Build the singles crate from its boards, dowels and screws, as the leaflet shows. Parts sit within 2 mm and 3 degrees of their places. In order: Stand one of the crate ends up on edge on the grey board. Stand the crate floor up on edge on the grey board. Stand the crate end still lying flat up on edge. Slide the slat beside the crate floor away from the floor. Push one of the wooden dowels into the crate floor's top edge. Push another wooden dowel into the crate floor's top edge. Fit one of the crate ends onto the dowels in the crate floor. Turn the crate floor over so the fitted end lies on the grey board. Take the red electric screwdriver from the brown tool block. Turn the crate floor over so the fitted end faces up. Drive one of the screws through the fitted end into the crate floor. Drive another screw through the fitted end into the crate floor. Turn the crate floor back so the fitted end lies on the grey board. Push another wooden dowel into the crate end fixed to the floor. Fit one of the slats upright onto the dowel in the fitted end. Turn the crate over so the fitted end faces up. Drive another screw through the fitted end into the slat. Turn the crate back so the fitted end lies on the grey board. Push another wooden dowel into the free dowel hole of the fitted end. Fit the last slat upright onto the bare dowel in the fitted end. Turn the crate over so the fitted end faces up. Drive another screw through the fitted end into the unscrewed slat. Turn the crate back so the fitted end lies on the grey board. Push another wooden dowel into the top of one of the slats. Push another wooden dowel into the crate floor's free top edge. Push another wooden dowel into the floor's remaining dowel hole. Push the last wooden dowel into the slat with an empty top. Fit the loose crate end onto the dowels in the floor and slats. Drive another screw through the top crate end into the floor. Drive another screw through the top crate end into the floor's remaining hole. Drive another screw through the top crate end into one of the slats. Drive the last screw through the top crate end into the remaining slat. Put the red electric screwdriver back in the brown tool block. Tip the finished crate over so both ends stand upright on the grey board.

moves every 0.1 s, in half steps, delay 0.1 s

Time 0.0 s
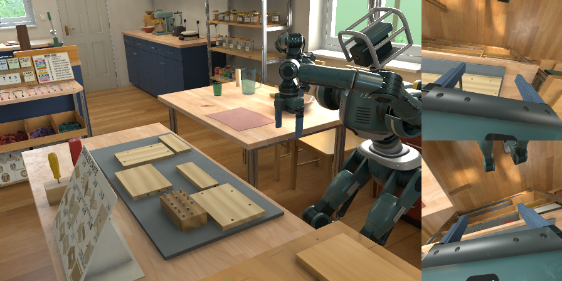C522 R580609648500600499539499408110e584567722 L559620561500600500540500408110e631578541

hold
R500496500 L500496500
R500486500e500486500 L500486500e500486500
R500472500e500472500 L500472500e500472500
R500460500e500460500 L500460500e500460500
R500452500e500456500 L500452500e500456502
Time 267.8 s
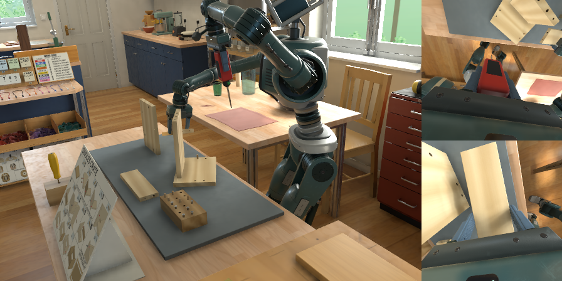C522 R453655671487599501591512539075e511596725 L507570598515599505462502593042e526527527

R552448433446516489500e529506535
R552450435446516487500
R550450437448516487500
R549452439448516485500
R547452441446516485500
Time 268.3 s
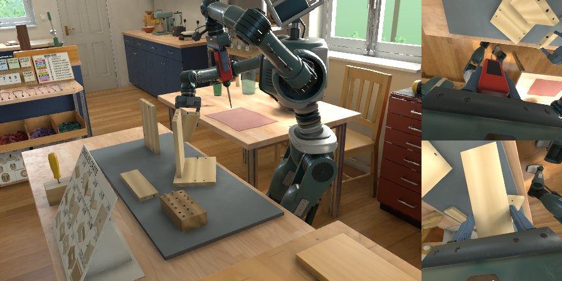C522 R466641653493589455597516518075e519599734 L507570598515599505462502593042e526527527

R543454444445514483500
R537456447447512483500
R530462452452510484500
R525470458456508486500
R516492472466506488500
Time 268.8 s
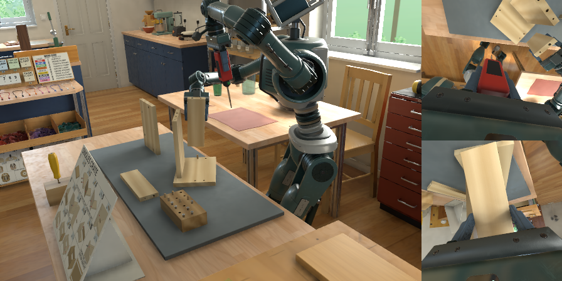C522 R476630639496559420600506500075e528607738 L507570598515599505462502593042e526527527

R510512485479504493500
R505522493
R502522498
R502514498500498500500
hold
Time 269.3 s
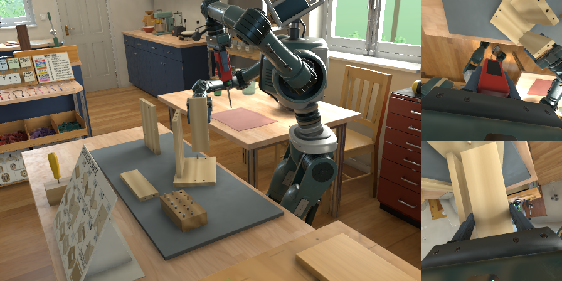C522 R478632634497545411600500497075e532613738 L507570598515599504462502593042e526527527

R500500500
hold
R500500502
R501502504
R501506506498500500500
R501510506
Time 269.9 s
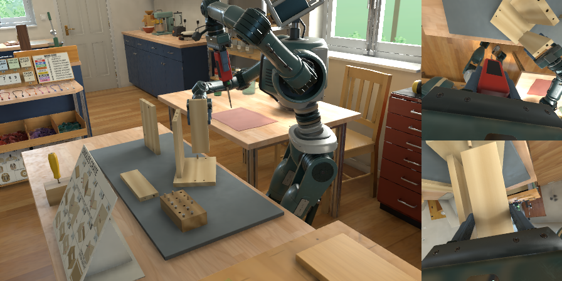C522 R478633635498545411600500497075e532614737 L507570598515599504462502593042e526527527

R501512504
R500510502
R500508500
R500510500
R500512500
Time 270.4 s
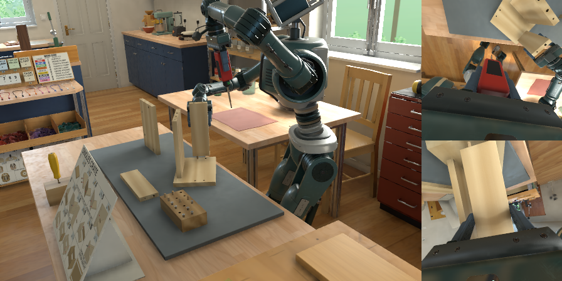C522 R479635635498544410600500498075e533615737 L507570598515599504462502593042e526527527

R500514500
R500514500500500500500
hold
hold
R500506500
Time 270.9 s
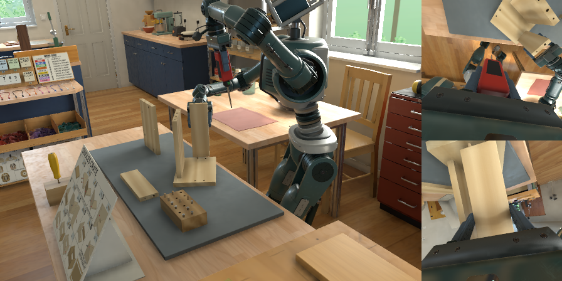C522 R479636635498543410600500498075e534615737 L507570598515599504462502593042e526527527

R500502500
R500494500
R500486500500502500500
R502480500
R502478500
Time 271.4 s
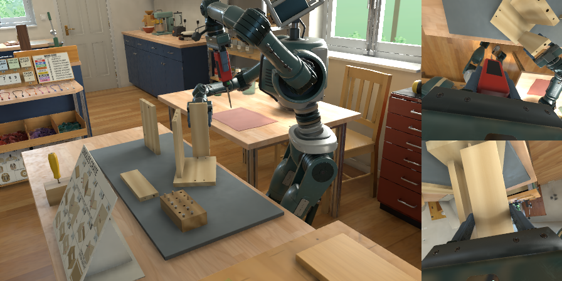C522 R479635635498544410600499497075e534615737 L506571598515599505462502593042e526527527

R500484500
hold
hold
R500486500
R498482498
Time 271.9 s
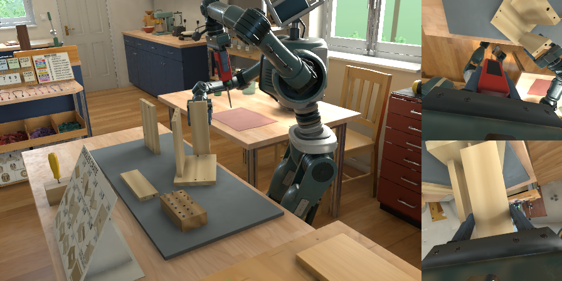C522 R479634635498546411600499497075e533613738 L507570598515599504462502593042e526527527

R498484498
hold
R500496500
R502500502
R502502502
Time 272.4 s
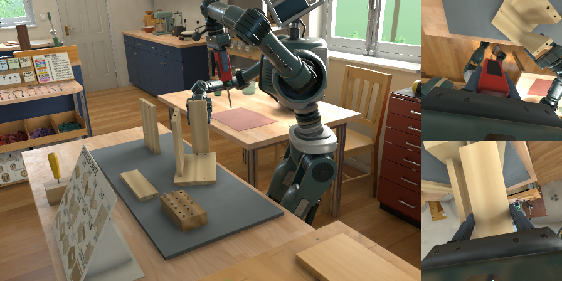C522 R478633635498545411600499497075e532613738 L507570598515599504462502593042e526527527

R502504500
R500504500496498501500
R500504500
R502502500
R502500500
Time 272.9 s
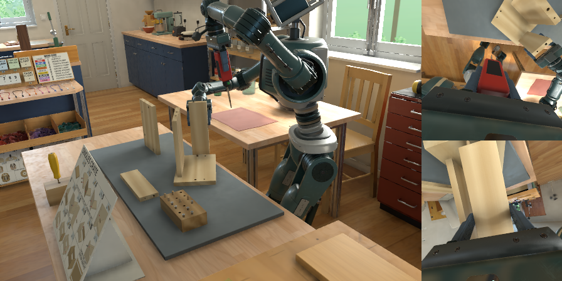C522 R478634635498544410600499497075e533614737 L507570598515599504462502593042e526527527

hold
hold
hold
R502502498
R502508500
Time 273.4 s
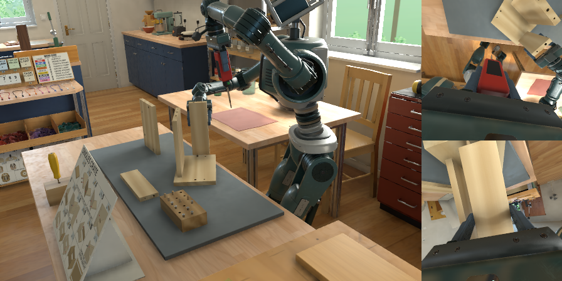C522 R478634635498544410600499497075e533614737 L507570598515599504462502593042e526527527

R500514500500500500500
R500518500
R500520500504500499500
R502526500
R502534500506500497500
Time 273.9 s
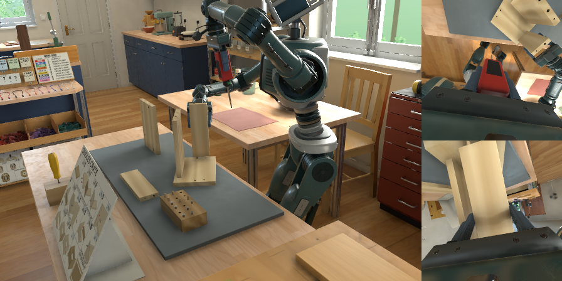C522 R478636635498542409600500497075e534615737 L507570598515599504462502593042e526527527

R502538500
R502540500
R502542498
R502544498510500497500
R502546498
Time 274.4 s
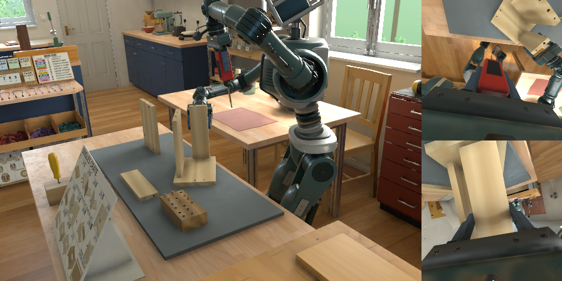C522 R478639636497542409600500497075e535616737 L507570598515599504462502593042e526527527

R502548500
R502548498511498494500
R502550498
R504552499
hold
